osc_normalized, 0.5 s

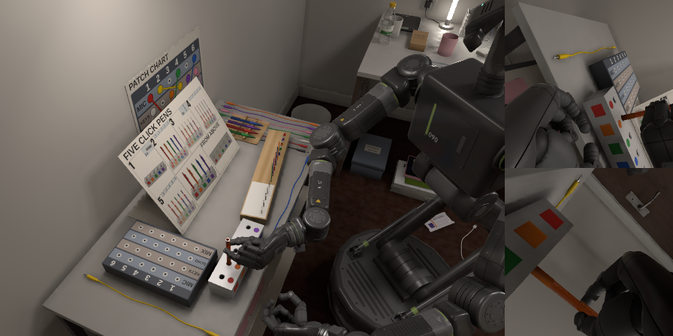R 726 24 909, 82 -57 5, 57 81 -10, 0, tips 16 36 124, 16 58 125, 6 44 66, -10 42 59, -22 40 54. L 659 152 842, -1 -100 -2, -93 0 36, 4, tips 17 -33 107, 18 -61 108, 6 -43 75, -10 -40 66, -21 -39 60. Base. Camera 872 529 1695, -27 -66 -70, -93 37 0

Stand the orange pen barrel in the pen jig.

[-0.001, 0.001, -0.035, 0.000, 0.000, 0.000, 0.94, -0.008, -0.043, 0.012, -0.003, 0.041, 0.012, 0.000, 0.000, 0.000, 0.000, 0.000, 0.000, 0.000, 0.000, 0.000, 0.000, 0.000, 0.000, 0.000, 0.000, 0.000, 0.91, 0.000, 0.000, 0.000, 0.000, 0.000, 0.000, 0.000, 0.000, 0.000, 0.000, 0.000, 0.000, 0.000, 0.000, 0.000, 0.000, 0.000, 0.000]
